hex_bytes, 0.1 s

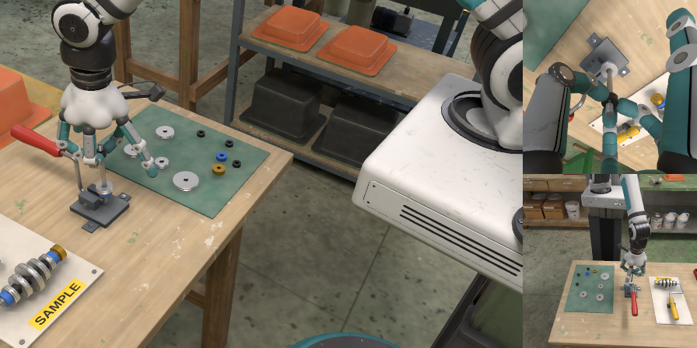R -210 574 677, 0 100 0, -57 0 -82, 14, tips 0 -15 132, 91 -30 145, 9 12 132, -9 12 132, -91 -29 145. Base. Camera 709, 8 65 76, 99 -12 0

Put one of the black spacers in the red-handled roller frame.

7FB8028C2800800800FF9800800800800800800800800800800800800800800800800800800
